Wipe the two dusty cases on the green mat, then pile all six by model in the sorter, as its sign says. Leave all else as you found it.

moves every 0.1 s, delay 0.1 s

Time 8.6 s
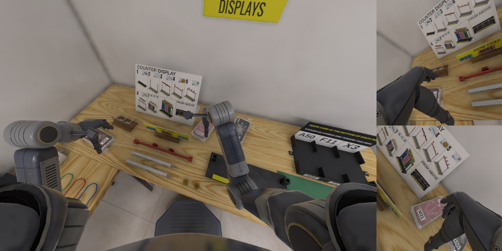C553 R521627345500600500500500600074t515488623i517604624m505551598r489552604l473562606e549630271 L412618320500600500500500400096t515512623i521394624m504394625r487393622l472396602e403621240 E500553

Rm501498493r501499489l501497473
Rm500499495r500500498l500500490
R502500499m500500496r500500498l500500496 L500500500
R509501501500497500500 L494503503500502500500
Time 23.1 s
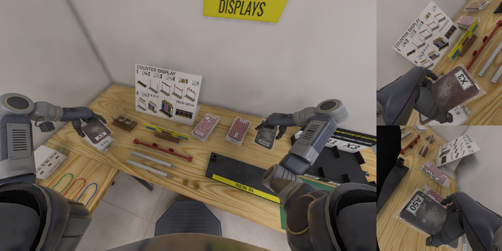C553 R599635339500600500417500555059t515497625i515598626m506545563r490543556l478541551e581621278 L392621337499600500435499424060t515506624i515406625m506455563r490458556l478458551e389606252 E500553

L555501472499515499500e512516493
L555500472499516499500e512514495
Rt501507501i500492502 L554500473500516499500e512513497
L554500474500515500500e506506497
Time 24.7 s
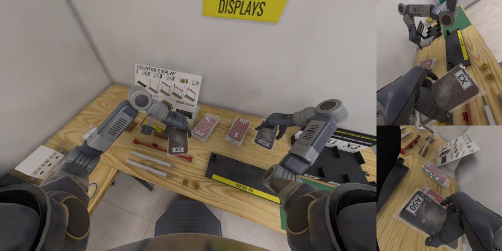C553 R599635339500600500417500555059t516497625i515597626m506545563r490543556l478541551e581621278 L490621326499600499400499496060t515506624i515406625m506455563r490457556l478458551e411605291 E500553

L555499521501500499500
Rt499508501 L555500521e541483527
L555500521e543481524
L555500521e546481520
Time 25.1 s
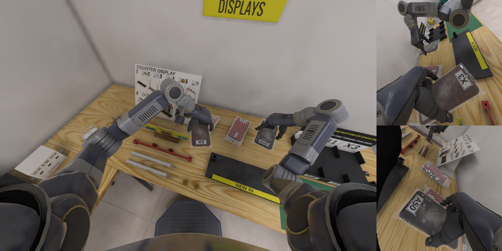C553 R599636339500600500417500555059t516497625i515597626m506545563r490543556l478541551e581621278 L517622336499600499400499499060t515506624i515406625m506455563r490457556l478458551e428599305 E500553

L555503521e549482515
L552509520
L541522516
L527534511
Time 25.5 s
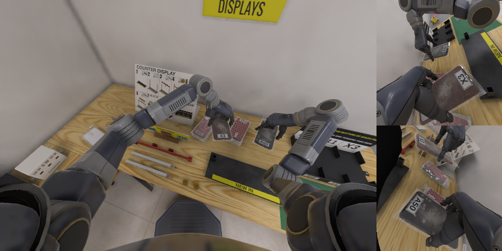C553 R599636339500600500417500555059t515496625i515597626m506545563r490543556l478541551e581621278 L541624344499600499400499499060t515506624i515406625m506455563r490457556l478458551e449591312 E500553

L512533506
L501525503
L497513501
hold
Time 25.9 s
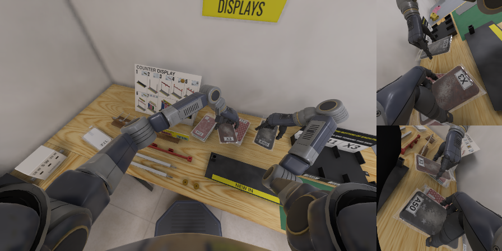C553 R599636339500600500417500555059t515496625i515597626m506545563r490543556l478541551e581621278 L549637347499600499400499499060t515506624i515406625m506455563r490457556l478458551e458594310 E500553

hold
hold
hold
hold
R498498499 L497499499
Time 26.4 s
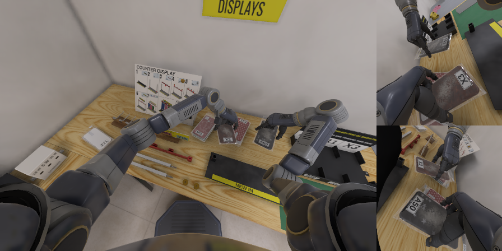C553 R599636339500600500417500555059t515496625i515597626m506545563r490543556l478541551e581621278 L549638347500600500400500498060t515506624i515406625m506455563r490457556l478458551e457594310 E500553

hold
hold
hold
B499499499
B493494494
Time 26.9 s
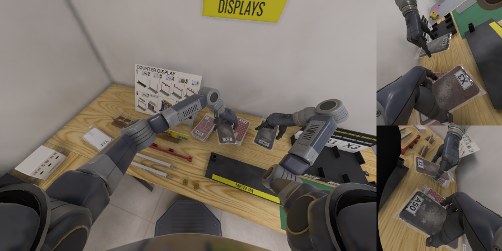C553 R599635339500600500417500555059t515496625i515597626m506545563r490543556l478541551e581621278 L549638348500600500400500498060t515506624i515406625m506455563r490457556l478458551e457594310 E500553

B485486487
B477477481
B470471475
B463465469
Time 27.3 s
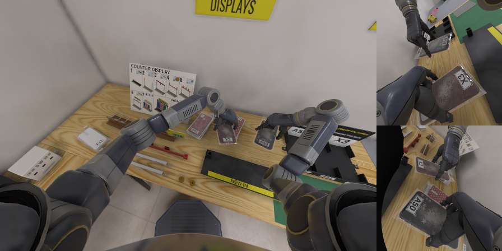C553 R600635338500600500417500555059t515496625i515597626m506545563r490543556l478541551e582621276 L549638347500600499400500498060t515506624i515406625m506455563r490457556l478458551e459594308 E500553

B458461465
B455458462
B453457460
L498499499 B452456459
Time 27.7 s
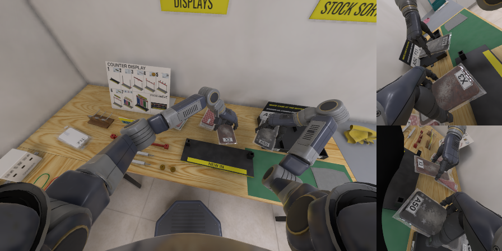C553 R599635339500600500417500555059t515496625i515597626m506545563r490543556l478541551e581621277 L549638347500600500400500498060t515506624i515406625m506455563r490457556l478458551e457594309 E500553

B452456460
R498498499 B455458462
B459462466
B464467470
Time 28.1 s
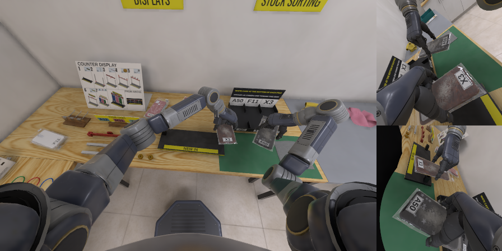C553 R599635339499600500417499555059t515496625i515597626m506545563r490543556l478541551e580621278 L548638348500600500400500498060t515506624i515406625m506455563r490457556l478458551e456594310 E500553

B470472475
B478478480
B486486487
B493494494
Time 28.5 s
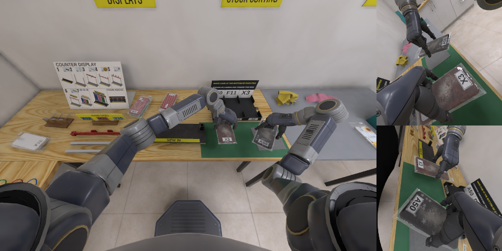C553 R598635340499600500417499555059t515496625i515597626m506545563r490543556l478541551e580621279 L548638348500600500400500498060t515506624i515406625m506455563r490457556l478458551e456595311 E500553

hold
hold
hold
hold
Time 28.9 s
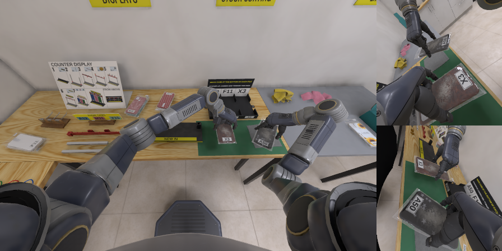C553 R599635339500600500417500555059t515496625i515597626m506545563r490543556l478541551e581621278 L548638348500600499400500498060t515506624i515406625m506455563r490457556l478458551e457594310 E500553

hold
hold
hold
hold
